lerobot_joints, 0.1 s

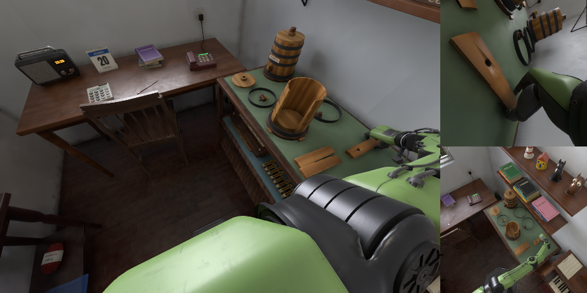R joints -43 77 31 35 55, 188 -837 808, 0 -51 -86, 100 1 -1, 24, tips 15 20 124, 14 73 125, 6 44 74, -10 40 66. Torso joints 644. Base. Camera 114 -28 1386, 50 -22 -84, -41 -91 0
{"j1.pos": -43.1, "j2.pos": 76.6, "j3.pos": 30.9, "j4.pos": 34.5, "j5.pos": 55.1, "grip.pos": 25, "thumb_x.pos": 14.6, "thumb_y.pos": 19.9, "thumb_z.pos": 124.4, "index_x.pos": 14.3, "index_y.pos": 73.3, "index_z.pos": 125.2, "middle_x.pos": 6.3, "middle_y.pos": 43.5, "middle_z.pos": 74.3, "ring_x.pos": -9.8, "ring_y.pos": 40.3, "ring_z.pos": 66.1, "t1.pos": 644.4, "forward.pos": 0.0, "left.pos": 0.0, "turn_left.pos": 0.0}

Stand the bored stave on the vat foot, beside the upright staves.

{"j1.pos": -43.3, "j2.pos": 76.6, "j3.pos": 31.0, "j4.pos": 34.4, "j5.pos": 55.2, "grip.pos": 8, "thumb_x.pos": 15.6, "thumb_y.pos": 24.3, "thumb_z.pos": 123.4, "index_x.pos": 15.3, "index_y.pos": 68.8, "index_z.pos": 125.2, "middle_x.pos": 6.3, "middle_y.pos": 43.6, "middle_z.pos": 71.4, "ring_x.pos": -9.8, "ring_y.pos": 40.3, "ring_z.pos": 63.2, "t1.pos": 644.3, "forward.pos": 0.0, "left.pos": 0.0, "turn_left.pos": 0.0}
